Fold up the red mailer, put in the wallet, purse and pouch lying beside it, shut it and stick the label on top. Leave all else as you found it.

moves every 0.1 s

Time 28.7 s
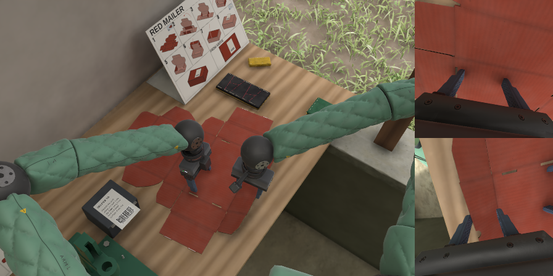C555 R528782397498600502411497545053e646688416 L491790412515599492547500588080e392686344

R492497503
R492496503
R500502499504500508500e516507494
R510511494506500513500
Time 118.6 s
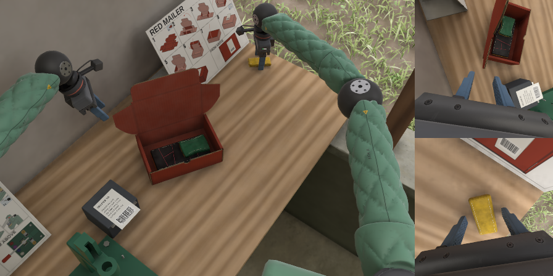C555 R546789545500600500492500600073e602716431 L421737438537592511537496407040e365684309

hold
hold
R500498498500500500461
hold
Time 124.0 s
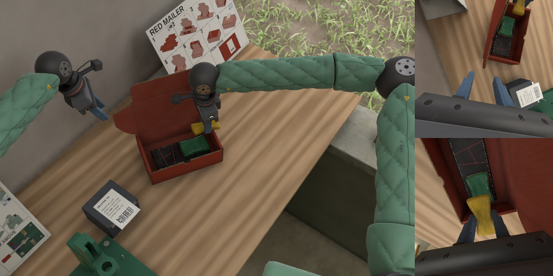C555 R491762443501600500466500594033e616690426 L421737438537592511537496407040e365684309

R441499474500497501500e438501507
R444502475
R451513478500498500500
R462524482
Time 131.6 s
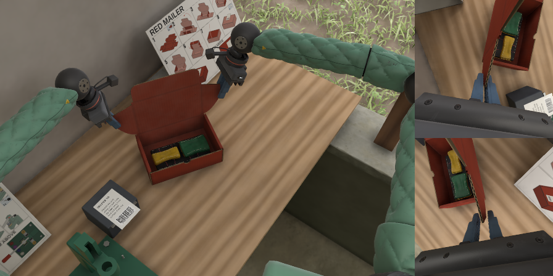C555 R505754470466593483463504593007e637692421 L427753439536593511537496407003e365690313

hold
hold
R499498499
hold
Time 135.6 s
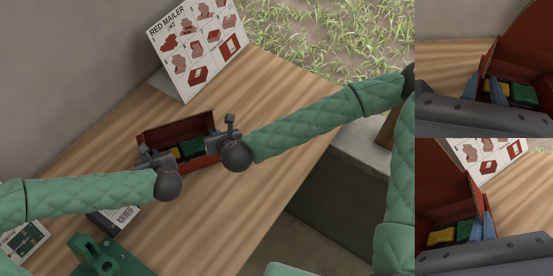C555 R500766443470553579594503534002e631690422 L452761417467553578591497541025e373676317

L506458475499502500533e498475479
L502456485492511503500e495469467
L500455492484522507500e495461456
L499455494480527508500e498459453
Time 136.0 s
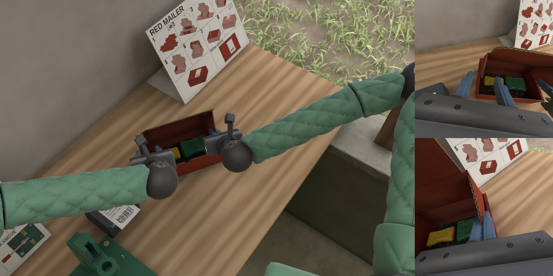C555 R500765443470554579594503534002e631690422 L454746410473558577595503531044e371662303

L499456494480528508500e502462458
L499457496481527507500e505467466
L499457497481527507500e508473476
L502462502482526507500
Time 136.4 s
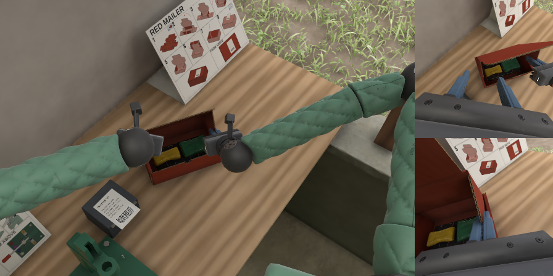C555 R500765443470553579594503533002e631690422 L453727409495578563597518485058e372647287

L506465511481527508500e506499514
L510473521481527508500e506513537
L515485530480528508500e513516555
L518494536479530508500e524512566
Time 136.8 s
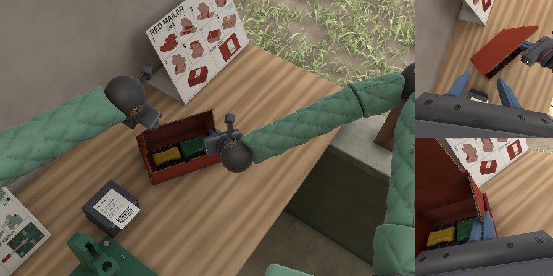C555 R500765443470554579594503533002e631690422 L457716417505592540581519445058e376648297

L520499538479530509500
L518504536480530509500
L516513533479530509500
L511524525483524507500
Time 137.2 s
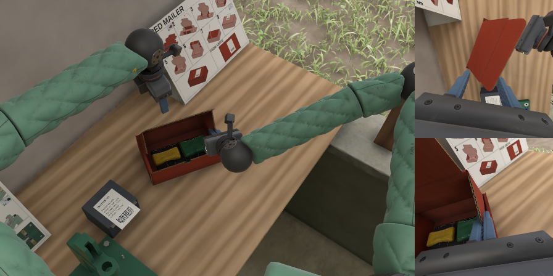C555 R500766443470553579594503534002e631690422 L464718432503600508549506413058e390652323

L506536513491513504500e519523538
L502536499499504502500e503518516
L503524487503501501500e496510503
L505511482504500501500
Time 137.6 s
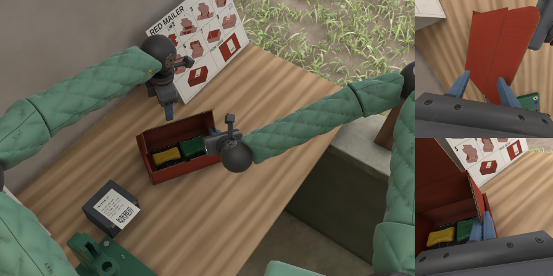C555 R500766443470553579594503533002e631690422 L467732434499600501538501407058e394657331

L507510482504499501500
L507515484504500502500
L505519488504500502500
L503522492505500502500
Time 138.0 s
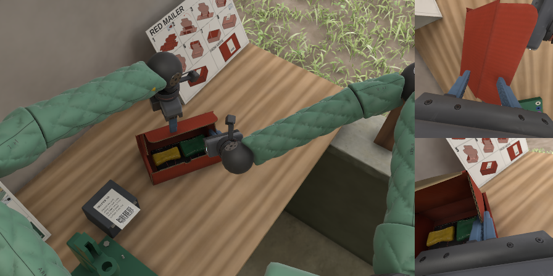C555 R500766443469552579594504534002e632691422 L469737428497600507538508408058e392656328

L501523496506500502500
L499524500508500503491e501506505
L497523504510500504500
L497517504508500503494
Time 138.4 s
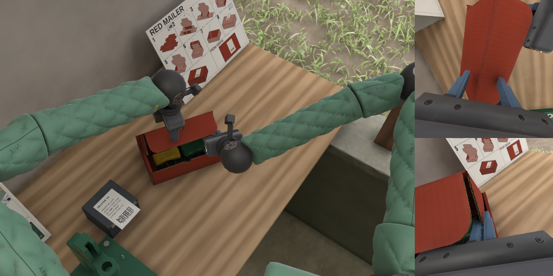C555 R500766443470553579594503534002e631691422 L469745428493598517537518409051e391657328

L498510501
L500498497500499500500
L501492494
L501492494499500500500
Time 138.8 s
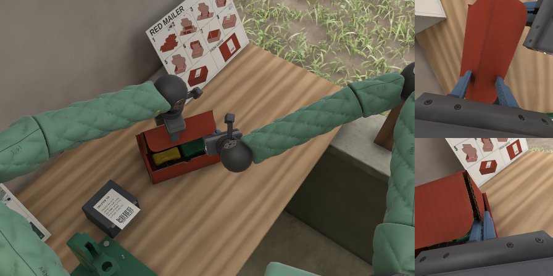C555 R500766443470554579594503533002e631690422 L469746428492598519537520410052e391657328

hold
hold
hold
R500498498501500500523
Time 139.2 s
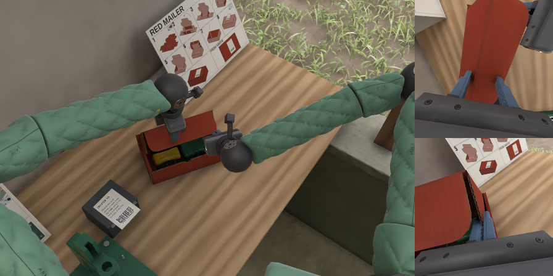C555 R500766443470554579594503533002e631690422 L470745428492598518537520409052e391656327

hold
hold
R499499499
R501498496
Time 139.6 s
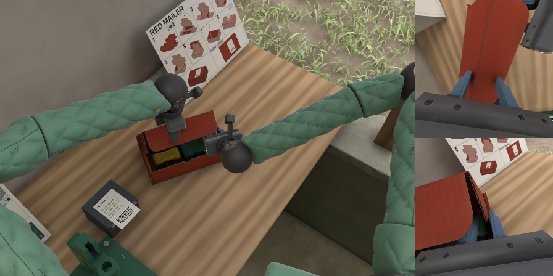C555 R500765443470553579594503533025e631690422 L470745427492598518537520409052e391656328

R506494488e501498499
R510490482
R511489479
R518491488
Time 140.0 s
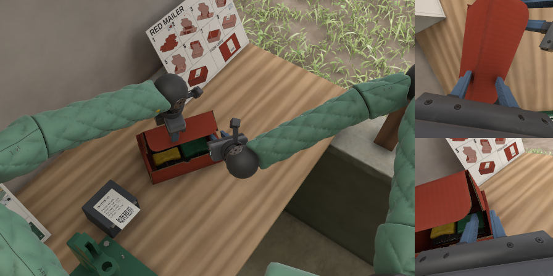C555 R504762436470553579594503534025e634689421 L470745427492598518537520409052e391656328

R532493505498500500500e538501486
R540495524492499498500e554498478
R534498535481496496500e551496476 L500499499
R517499540473495495500e532497484
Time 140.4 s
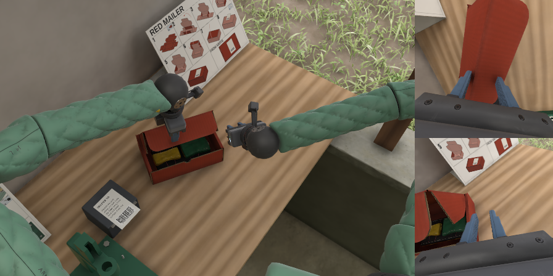C555 R518762446470567568593506536025e653688412 L470745427492598518537520409052e391656328

R497498542470494495500e506508499
R482498541469494495500e484515512
R475499539469494495500e466511519
R471499536470494495540
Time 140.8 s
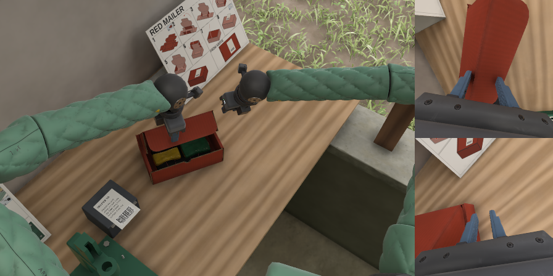C555 R511762464471591531591516538025e650691414 L469746428492598518537519409052e391656327

R464498529469494495540
R457499520471495495540
R449501508477496496540
R446504499486497498535
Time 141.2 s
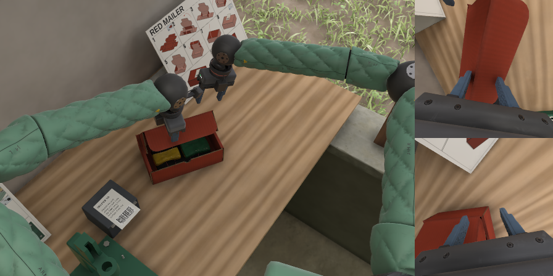C555 R496762472475597496590524537066e626693424 L470745428492598518537519409052e391656327

R444505493494498499500e436509514
R446508490e441506510
R447512487e444510508
R454523486e452516506
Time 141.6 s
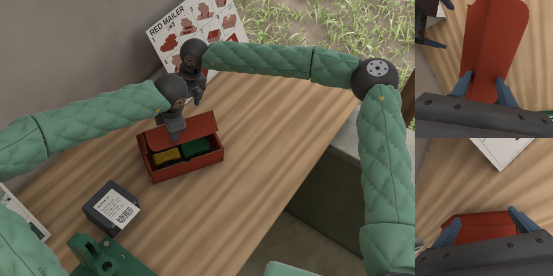C555 R471767469476597490589525537100e604695428 L470745427492598518537520409052e391656327

R470537486e465522505
R484540487e478524504
R495527491e487519503
R499507497500500501500
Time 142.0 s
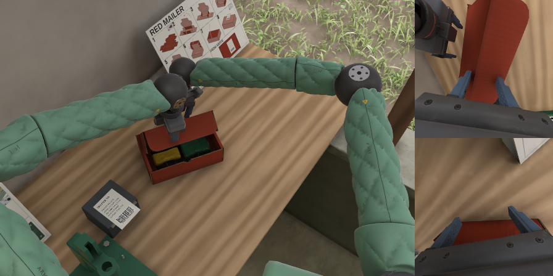C555 R465781465476597491589525537100e596701430 L470745427492598518537519409052e391656327

hold
hold
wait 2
R500498498
R501498498
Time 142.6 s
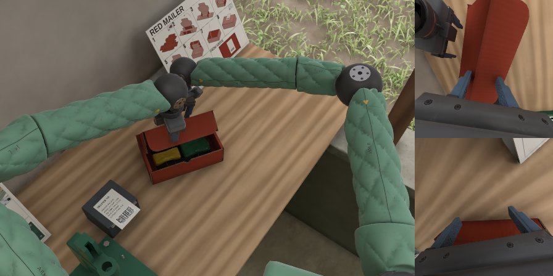C555 R465780465476597490589526537100e596701430 L470745427492598518537520409052e391656327

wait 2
R500498499
hold
R502498494
R504498488
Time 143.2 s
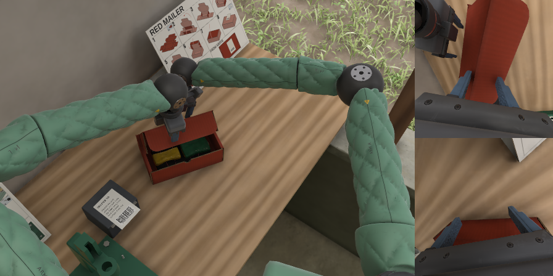C555 R466780464476597490589526537100e597701430 L470745427492598518537520409052e391656328

R506498484 L500503499502500500500
R506498483500501500500 L501507499504500501500
R505499487 L501513497508500503500
R503499493 L502516495512500505497
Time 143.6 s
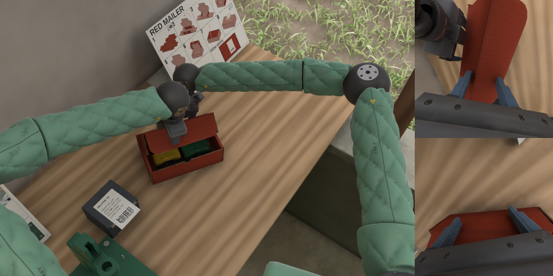C555 R468780458476597491589526536100e601700430 L470749427490596525537527411052e391656327

L502518495514500506500
L501518495515500507500
L501518496515500507500e507500507
L501518496515500507500
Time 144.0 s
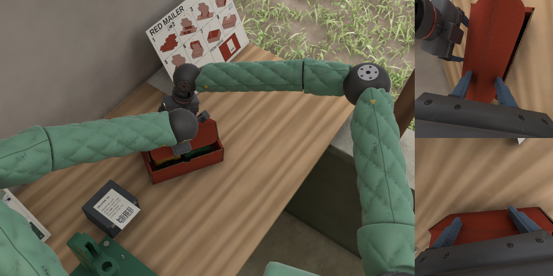C555 R468780458476597491589526537100e601700430 L471756425482588545533548419050e392653327

L501517496515500506500
L502517495515500506497
L502517494515500506500
L502517494515500506500e505516517
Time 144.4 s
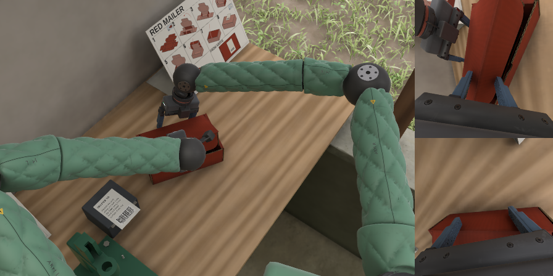C555 R468780458476597491589526537100e601700430 L471763423475575562528567431048e394656330

L501511496510500504500
L501505498505500502500
hold
hold
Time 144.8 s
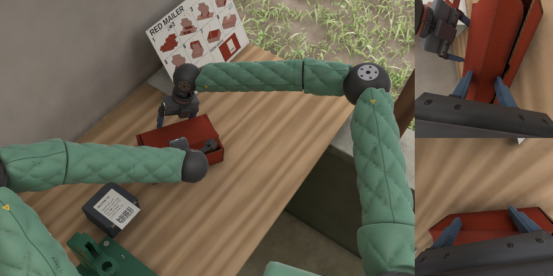C555 R468780458476597491589526537100e601700430 L472765423473570567526572436048e395657333

L502503494493500497508
L504507489486500494500
L504507489483500493500
R499496500 L503506492483500493500e499503501
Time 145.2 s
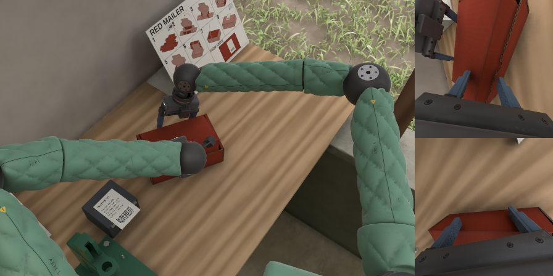C555 R468780458476597490589526537100e601700430 L473768420478582553531557424057e394657331

R497487506 L502505494482500492500e499504502
R494476512 L502505495482500492500
R492470515 L501505495482500492500
R495469514 L501505496482500492500
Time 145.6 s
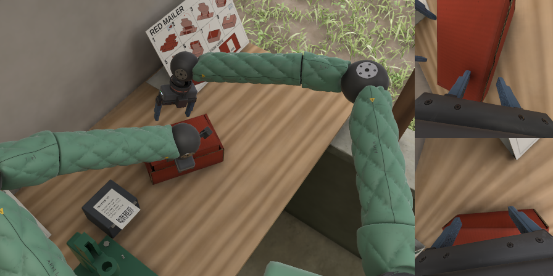C555 R466771463476597490589526536100e599697429 L474769418487594530536533413056e393658331

R508464509e500489498 L500504497483500492500
R525460504e515486497 L501505497483500493500
R544468503e535489495 L501507497482500493500
R558484504 L502509497483500493500
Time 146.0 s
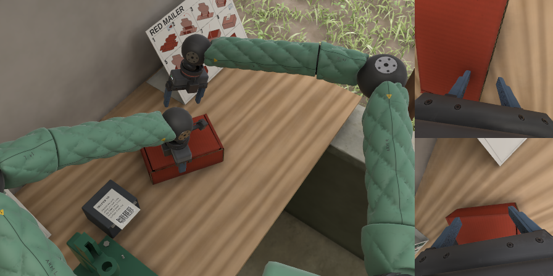C555 R478758466476597491589526536100e607691427 L474772417497600507538507408056e391664333

R564495504498501504500 L501507498489500495500
R562498503497501509500 L500501499
R563498503496502513500 L499484499
R562497502495502515460 L499468501500500500464e502491497
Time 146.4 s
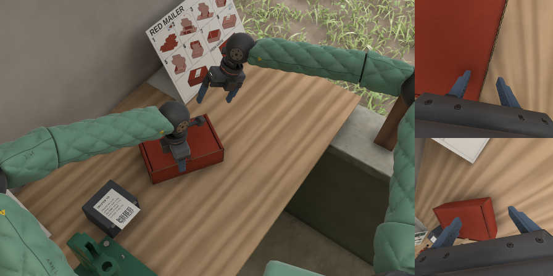C555 R504758467462592488586540533100e636696422 L474769417500600500538500407056e390668334

R561496498493502516460 L496462513e506491501
R554496489493501515460 L493470528e510501511
R530497471492501515461 L489483542e514511521
R501497452491500515500 L487494549e518517527
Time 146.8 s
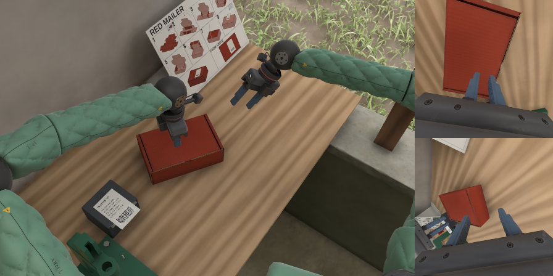C555 R522757459442579480575561527059e663706410 L472759430500600500538500407020e393665336

R475496443491499515500e510516495 L486498551e520519529
R463496442492499515500e500516501 L486498551e522520530
R458494442492499516500e494517505 L487496551e525521532
R459495443492499516500e491521507 L490498547e526521531
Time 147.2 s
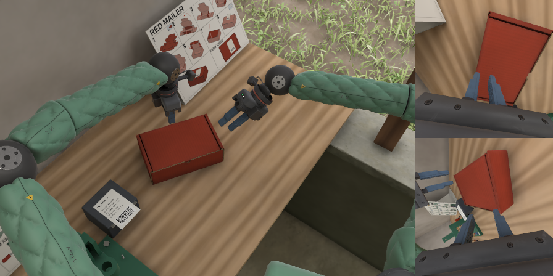C555 R507756437427562471559578519040e666712408 L466759452500600499538499407020e401671345

R460495444493500517500e488522508 L494498530
R459495444493500517500
R458495443494501517500
R457494444495501516500
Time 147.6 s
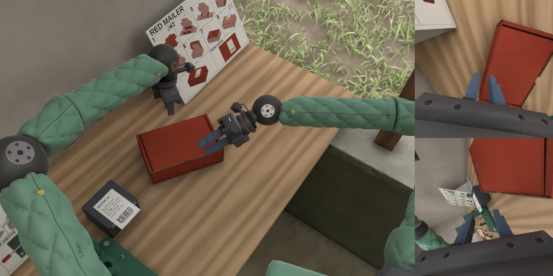C555 R493754418416543468542590513040e662720411 L466758458500600500538500407020e404673349

R459494446495503516500
R459495446496504516500
R459496446496506516500
R460496447497507515500
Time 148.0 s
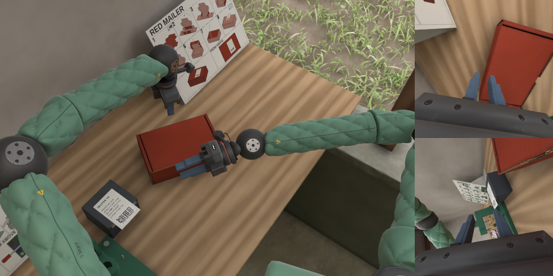C555 R474753394406519472519598505040e652728416 L466759458500600500538500407020e404673349

R460499446497508514500
R462505448498509511500e443493522
R469522459499508506500e446501518
R475539469500506502500e451515513
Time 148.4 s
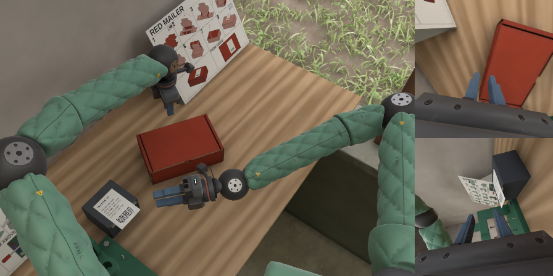C555 R459759376402506482506600501040e630723425 L465758457500600500538500407020e404673349

R475544483500504500500
R471539490500503499500
R479522495
R491507497
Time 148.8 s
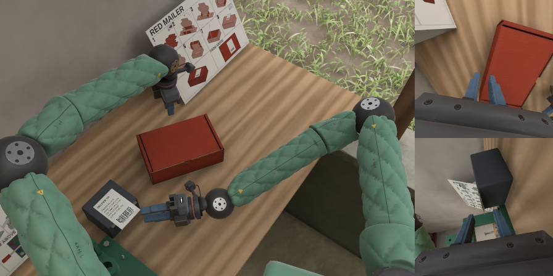C555 R451772373401507486507600501040e615731428 L466759458500600500538500407020e405673349

L500498498
hold
hold
hold
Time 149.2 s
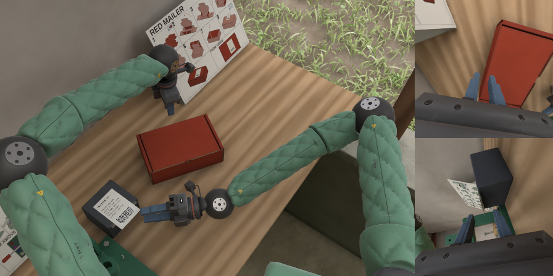C555 R450772372401507486507600501040e614731428 L466758458500600500538500407020e405673349

hold
R499499499 L499498498
hold
R499499498
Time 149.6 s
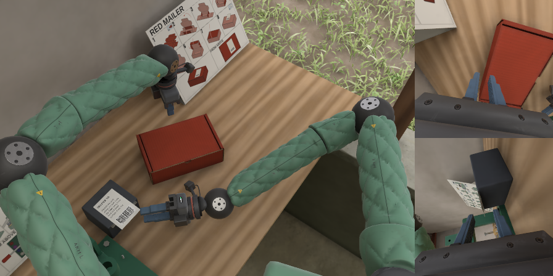C555 R450772373401507486507600501040e614731428 L466758457500600500538500407020e405673349

hold
hold
R494499497501500500484
R488498495
R484498494500500500500
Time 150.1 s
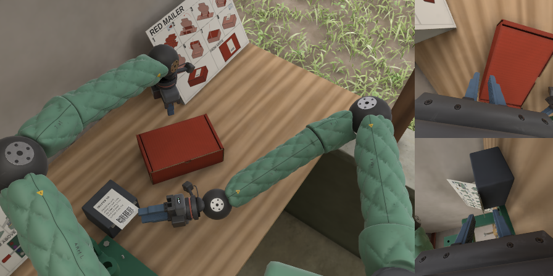C555 R448772372401507486507600501028e611731429 L466758458500600500538500407020e405673349

R484498495e481504501
R484498496e482504501
R486498496e485504501
R491499497e490506500
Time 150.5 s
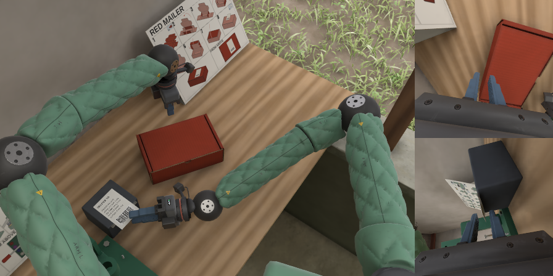C555 R442772371401507486507600501024e604730430 L466758458500600500538500407020e405673349

hold
R499498498
R499498498500500500476
hold
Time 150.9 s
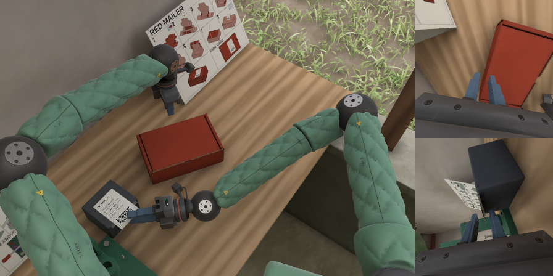C555 R441772371401507486507600501018e603730430 L466758458500600500538500407020e405673349

hold
hold
hold
hold
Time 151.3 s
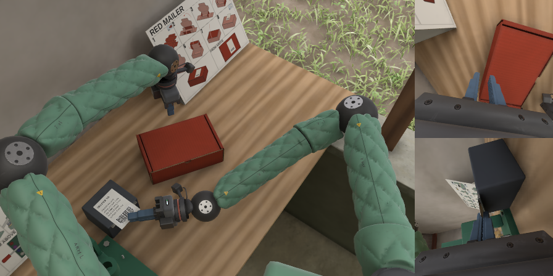C555 R441772371401506486506600500000e603731430 L466758458500600500538500407020e405673349

R502489498
R504478499
R505471499
R505470501e506472501
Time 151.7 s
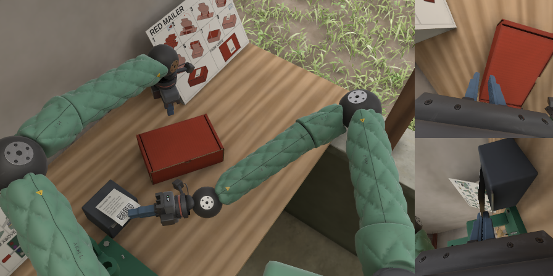C555 R442765371401507486507600501000e604724430 L465758458500600500538500407020e405673349

R509468510501503499500
R514467523501506499500
R521475537500510499500
R526489546500513498500e538483494
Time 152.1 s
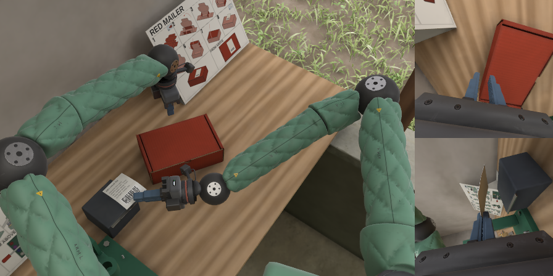C555 R448754380401508493508600501000e613710429 L465758457500600500538500407020e405673349

R529496552500516498500e538486493
R529498552500516498500e535488492
R530501552500516498500e533492491
R529499552500516498500e530491491
